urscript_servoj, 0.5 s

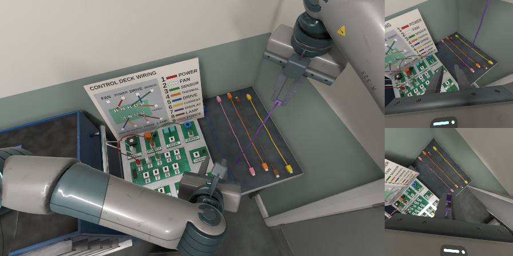R joints 141 42 -123 69 -63 104 59, 626 -433 413, 8 -6 -100, -63 -78 0, 15. L joints 120 -14 -93 99 -109 82 103, 525 -272 259, 69 -20 -69, -27 -96 0, 37. Torso joints 590. Base. Camera 335 -225 805, 49 2 -87, -4 -100 -5
servoj([2.4617, 0.7309, -2.1399, 1.2103, -1.1019, 1.8158, 1.0332]) # right
rq_move(226) # right
servoj([2.0982, -0.2465, -1.6250, 1.7356, -1.8994, 1.4393, 1.7991]) # left
rq_move(181) # left
set_torso([0.590])
set_base([0.000, 0.000, 0.0000])

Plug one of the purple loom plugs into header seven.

servoj([2.4479, 0.6081, -2.1901, 0.9702, -0.9522, 1.9289, 1.3404]) # right
rq_move(254) # right
servoj([2.0996, -0.2464, -1.6234, 1.7345, -1.8977, 1.4397, 1.7974]) # left
set_torso([0.589])
set_base([0.000, 0.000, 0.0004])
